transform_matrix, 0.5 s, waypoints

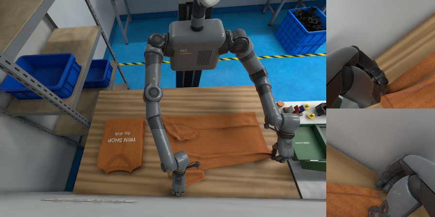R 761 -95 17, -1 0 -100, 99 -13 -2, 36, tips 16 20 123, 26 73 125, 6 73 124, -15 73 121. L 608 422 67, 16 -1 -99, -99 -1 -16, 0, tips 18 -45 120, 24 -58 125, 6 -57 124, -13 -51 121. Base. Camera 782 -119 957, -48 -8 -87, -2 100 -8
right matrix: 0.131 0.991 -0.015 0.761 0.991 -0.131 0.003 -0.095 0.001 -0.015 -1.000 0.017; gripper: 0.036; thumb: 0.016 0.020 0.123; index: 0.026 0.073 0.125; middle: 0.006 0.073 0.124; ring: -0.015 0.073 0.121
left matrix: 0.005 -0.987 0.164 0.608 -1.000 -0.007 -0.011 0.422 0.012 -0.164 -0.986 0.067; gripper: 0.000; thumb: 0.018 -0.045 0.120; index: 0.024 -0.058 0.125; middle: 0.006 -0.057 0.124; ring: -0.013 -0.051 0.121
base: 0.000 0.000 0.000

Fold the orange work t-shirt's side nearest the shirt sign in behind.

right matrix: 0.132 0.991 -0.016 0.762 0.991 -0.132 0.001 -0.096 -0.002 -0.016 -1.000 0.013; gripper: 0.016; thumb: 0.017 0.025 0.124; index: 0.025 0.069 0.125; middle: 0.006 0.071 0.125; ring: -0.014 0.069 0.121
left matrix: 0.004 -0.987 0.163 0.609 -1.000 -0.006 -0.011 0.422 0.012 -0.163 -0.987 0.067; thumb: 0.022 -0.074 0.103; index: 0.023 -0.033 0.113; middle: 0.006 -0.045 0.118
